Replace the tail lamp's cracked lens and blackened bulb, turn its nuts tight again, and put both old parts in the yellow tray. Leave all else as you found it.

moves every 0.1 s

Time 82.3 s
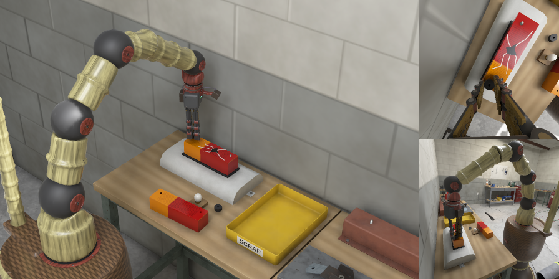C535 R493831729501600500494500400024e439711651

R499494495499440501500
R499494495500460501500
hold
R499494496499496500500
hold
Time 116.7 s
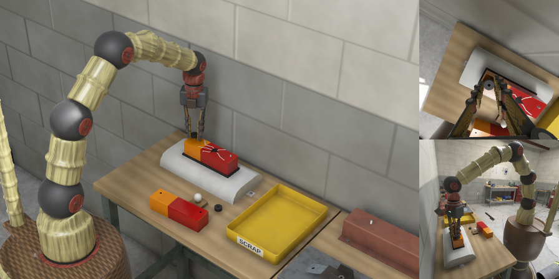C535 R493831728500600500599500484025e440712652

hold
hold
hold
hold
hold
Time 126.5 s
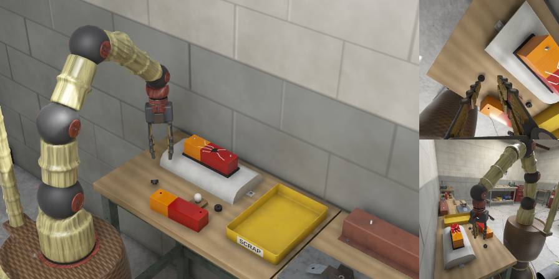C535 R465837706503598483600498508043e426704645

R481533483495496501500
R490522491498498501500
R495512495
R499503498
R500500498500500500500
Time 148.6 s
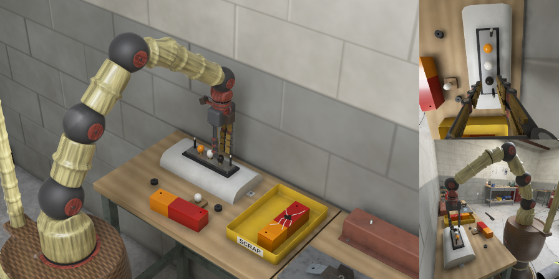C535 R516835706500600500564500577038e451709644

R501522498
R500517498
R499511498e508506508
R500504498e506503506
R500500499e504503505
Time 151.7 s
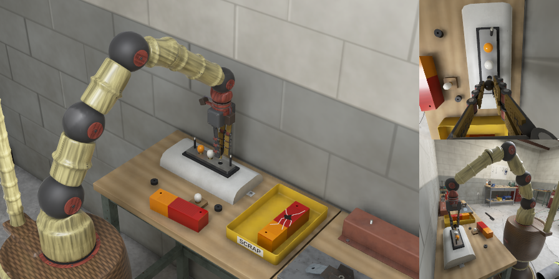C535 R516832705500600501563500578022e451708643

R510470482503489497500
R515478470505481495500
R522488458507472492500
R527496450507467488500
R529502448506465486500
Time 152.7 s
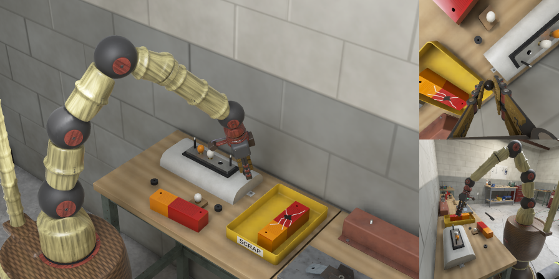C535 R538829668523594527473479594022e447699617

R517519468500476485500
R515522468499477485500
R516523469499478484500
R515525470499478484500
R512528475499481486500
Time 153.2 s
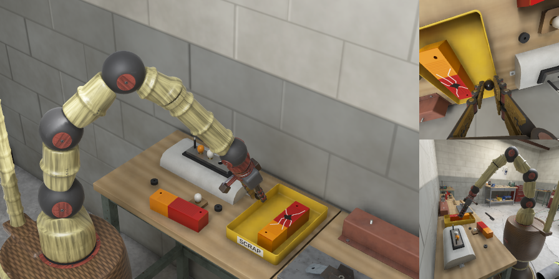C535 R547841652533586538434492575022e452707609

R508531482499487489500
R504529491499493493500
R500524498
R499516501499499499500
R498510501
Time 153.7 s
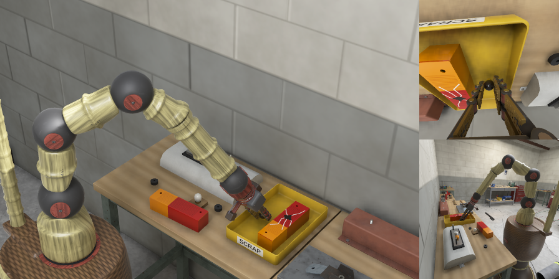C535 R550855647537583542425500566022e457718607

R499503500
hold
hold
R498500500500500500515
hold
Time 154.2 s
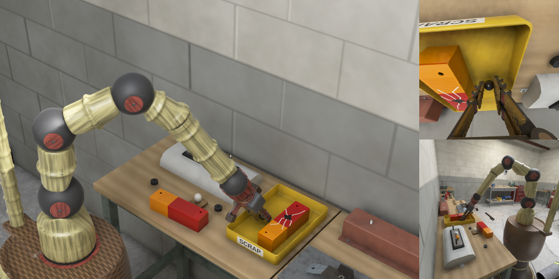C535 R550856647537583542425500566022e457719607

hold
hold
hold
hold
hold
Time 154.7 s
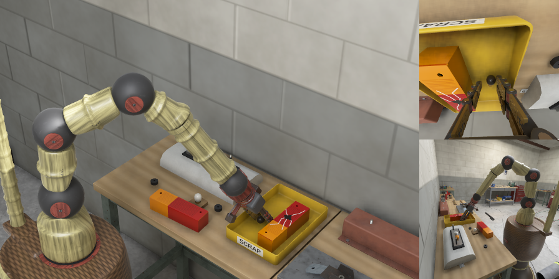C535 R550856647537583542425500566038e457719607

hold
R499497500
R499492500
R497485500500501501500
R492476503500505504500
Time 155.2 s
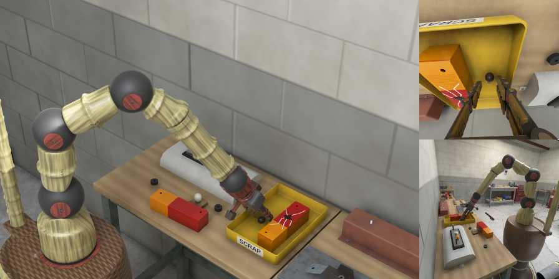C535 R549852647536583542426499567038e456717607

R485471506501510508500
R478472509501516512500
R472476511501520515500
R470479512500523516500
R469484512500524516500
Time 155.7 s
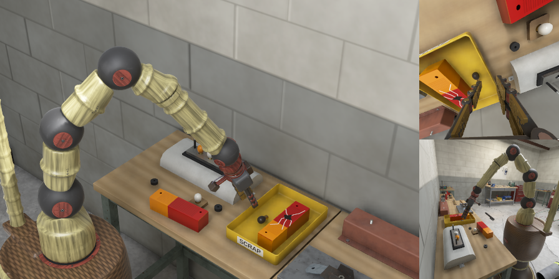C535 R537840651529590532453485587038e450702610

R469489512499524515500
R468492512499524514500
R468493513499525514500
R465496514498526514500
R464498514497528514500
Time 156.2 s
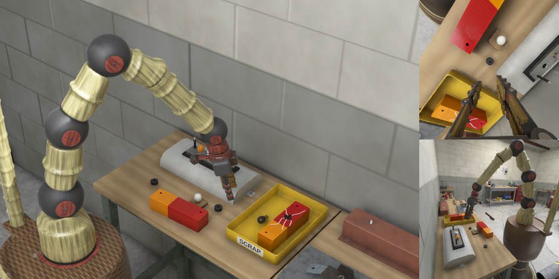C535 R521838658517597519499481598038e443696615

R463500514496530513500
R461502515495532513500
R458505516494534513500
R460507515494532511500
R467509513494527509500
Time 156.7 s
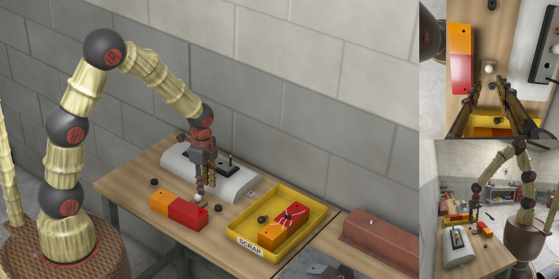C535 R501840666504600503553495584038e439695622

R477509508496519506500
R489508504498510503500
R496505500
hold
hold
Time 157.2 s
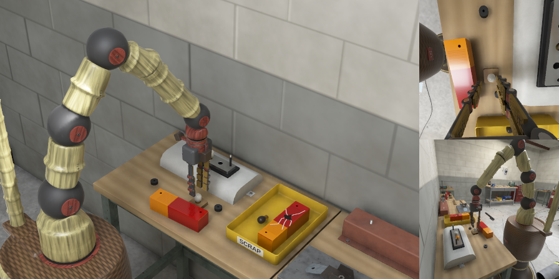C535 R497844668500600500564500577038e440697626

hold
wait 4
R500501501
R501505503
R501511504
R501515503
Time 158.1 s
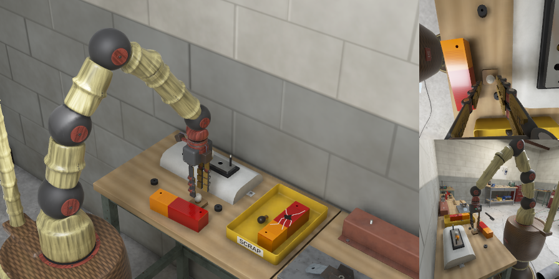C535 R497846669500600500564500577038e442698628

R501518502
R500518500
R500514499
R499509498
R499504499
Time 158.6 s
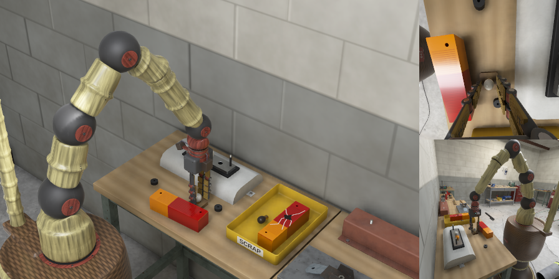C535 R498855670500600500564500577038e447702632

hold
hold
R500498499500500500480
hold
hold
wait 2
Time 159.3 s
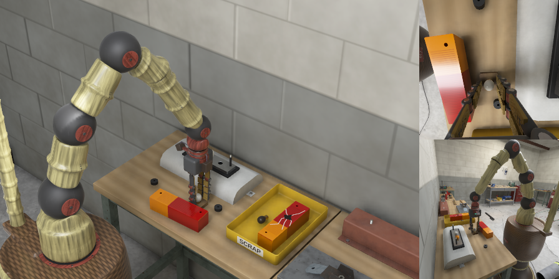C535 R498855670500600500564500577035e447702632

hold
hold
hold
hold
R500499499500500500493
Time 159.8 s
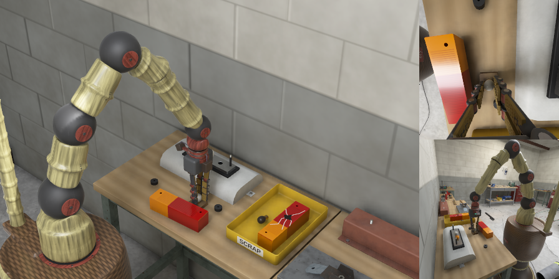C535 R498855670500600500564500577023e447702632

hold
hold
hold
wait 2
R500495499
R500490500
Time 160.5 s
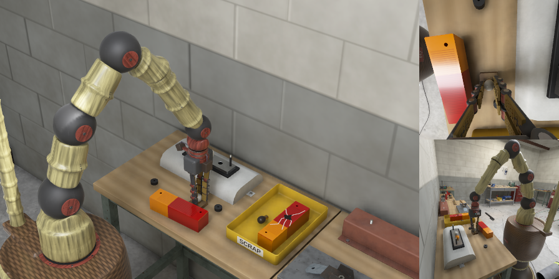C535 R498855670500600500564500577022e447702632

R501480503
R503471506
R507460513
R512453521
R517453531
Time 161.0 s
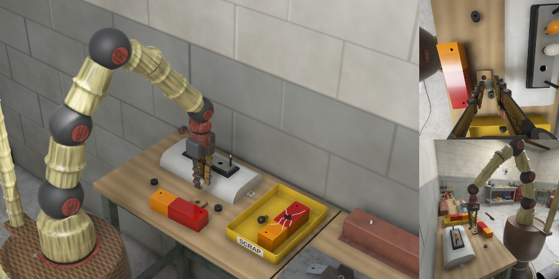C535 R500839675500600500564500577022e441698628

R520459538
R524471545
R526483548
R524498545
R520507538
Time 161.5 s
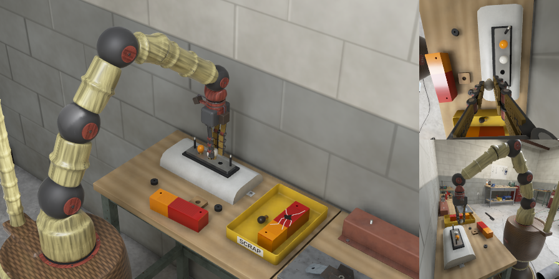C535 R512827697499600499564501577022e446702638

R514515526
R508518515
R503516506
R501511501
hold
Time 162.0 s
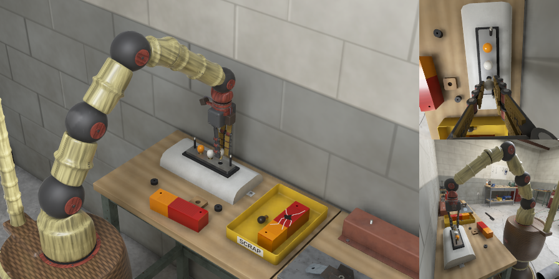C535 R516835706500600500564500577022e452709645

hold
hold
hold
R500499499
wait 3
R499501498500500500490
R499504499
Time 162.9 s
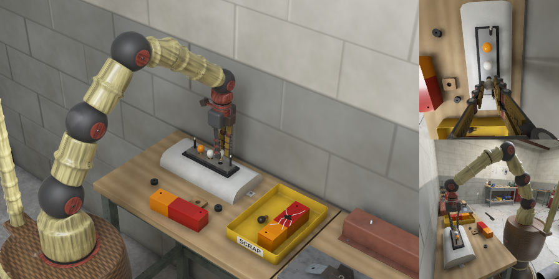C535 R516835706500600500564500577022e452709645

R498507499
R499509499
R499510498
R499509498501500500500
R499506499
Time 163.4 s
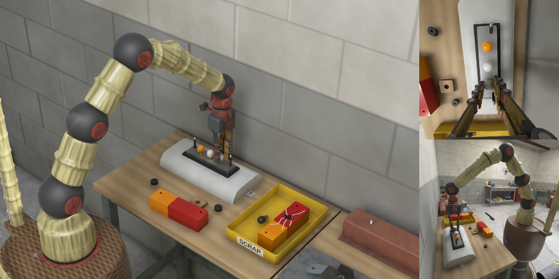C535 R516840706500600500564500577022e454711646

R498504499
hold
hold
R499504498
R499508498
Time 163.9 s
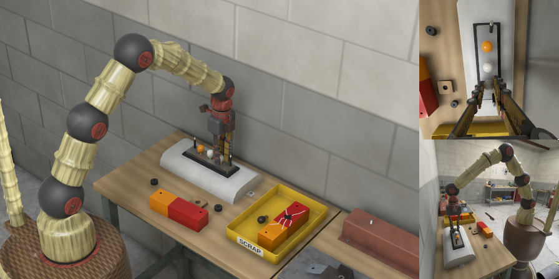C535 R516841706500600501564499577022e454711647

R498510498
R498513499
hold
hold
R498510498
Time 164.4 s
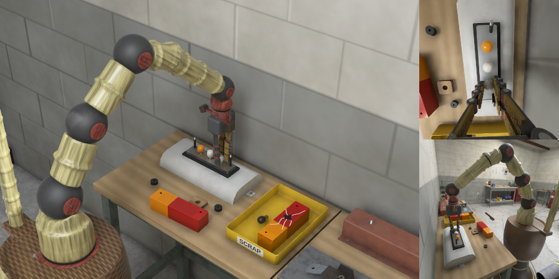C535 R516841706500600501564499577022e455712647

R498506498
R498503498
R498500498
R498499498
hold
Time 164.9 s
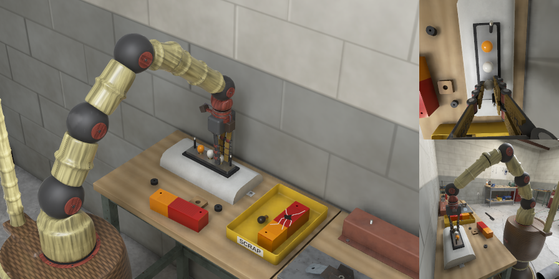C535 R516841706500600500564500577022e454711647

hold
R498498498
R498496499
hold
hold
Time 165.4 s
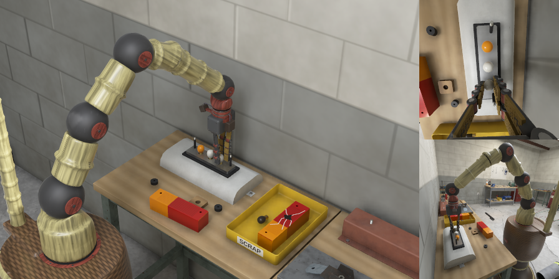C535 R516841706500600500564500577022e453711646

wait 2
R499496499
R499494499
R499496499
R499500498
R499503498
